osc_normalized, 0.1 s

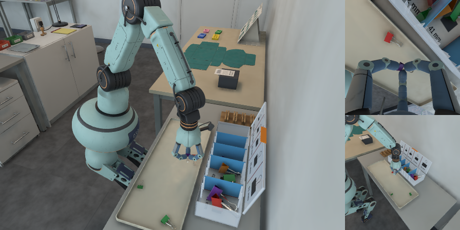R 352 -259 64, 1 0 -100, 14 -99 0, 11, tips 0 -17 132, 10 6 132, -10 7 131. Base. Camera 443 -885 714, -19 79 -59, 97 23 0

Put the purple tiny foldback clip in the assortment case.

[0.037, 0.140, 0.031, 0.013, 0.004, 0.081, 0.90, 0.000, 0.000, 0.000, 0.005, -0.008, 0.001, -0.010, -0.002, 0.011, 0.000, 0.000, 0.000]
